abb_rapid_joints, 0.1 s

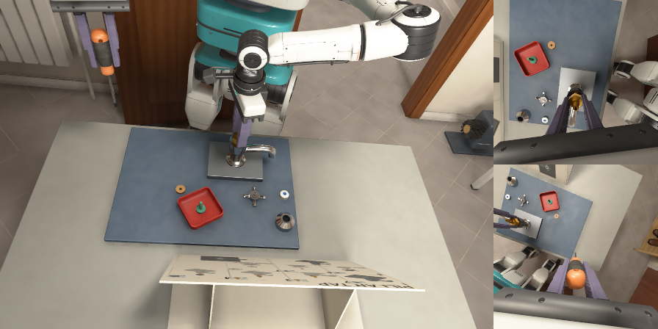R joints 107 39 -84 91 104 -105 -154, 475 -194 310, 0 0 -100, 49 -87 0, 32. L joints 101 30 -108 109 -85 76 -160, 408 99 123, 0 0 -100, -84 -54 0, 29. Torso joints 383. Base. Camera 1007 203 811, -60 -7 -79, -28 95 12
T_ROB_R: MoveAbsJ [107.0,38.6,-84.5,91.1,103.9,-105.4,-154.2], vmax, fine, tool0;
T_ROB_R: g_MoveTo 32.2;
T_ROB_L: MoveAbsJ [101.1,29.7,-107.6,109.3,-84.9,75.6,-159.6], vmax, fine, tool0;
T_ROB_L: g_MoveTo 29.5;
Set_torso [382.8];
Set_base [0.0,0.0,0.0];

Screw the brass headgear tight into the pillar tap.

T_ROB_R: g_MoveTo 0.4;
T_ROB_L: MoveAbsJ [100.8,29.8,-107.2,109.3,-85.1,75.9,-165.6], vmax, fine, tool0;
T_ROB_L: g_MoveTo 48.5;
